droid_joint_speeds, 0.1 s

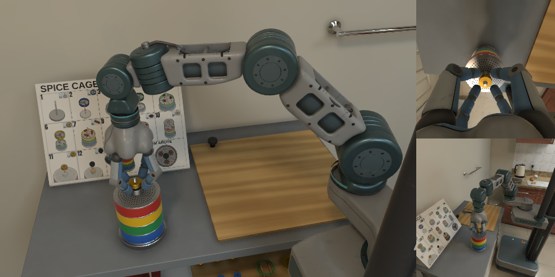R joints -9 -63 42 64 0 75 -160, 377 487 174, 0 0 -100, -61 -79 0, 37, tips 0 -28 157, 28 0 157, 0 28 157, -29 0 158. Torso joints 573. Base. Camera -318 449 744, 81 -16 -56, -20 -98 -1

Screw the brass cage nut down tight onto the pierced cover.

[0.02, -0.02, -0.02, 0.03, -0.03, -0.02, 0.00, 0.77, 0.000, 0.000, 0.000, 0.000, 0.000, 0.000, 0.000, 0.000, 0.000, 0.000, 0.000, 0.000, 0.000, 0.000, 0.000, 0.00]
